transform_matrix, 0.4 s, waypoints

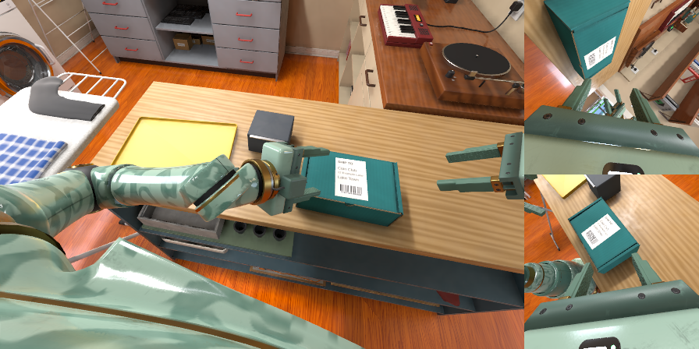R 492 -212 1030, 15 65 -75, 97 -23 0, 70. L 391 23 1031, 69 -59 -43, 59 10 80, 70. Base. Head 22 56. Camera 125 27 1383, 52 21 -83, 38 -93 0
right matrix: 0.176 0.972 0.155 0.492 0.725 -0.234 0.647 -0.212 0.666 -0.002 -0.746 1.030; gripper: 0.070
left matrix: 0.427 0.587 0.688 0.391 0.804 0.102 -0.586 0.023 -0.414 0.803 -0.428 1.031; gripper: 0.070
base: 0.000 0.000 0.000
head: 0.386 0.971

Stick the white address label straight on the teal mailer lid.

done
